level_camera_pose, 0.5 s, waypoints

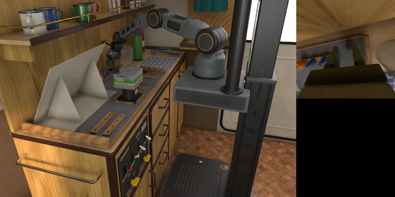R -262 468 1525, -43 89 15, 36 2 93, 34. Base. Camera 1341, -1 44 90, 100 2 0
R435617631457589515536502593034 B500500500

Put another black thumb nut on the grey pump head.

R433618634455588515531500595034
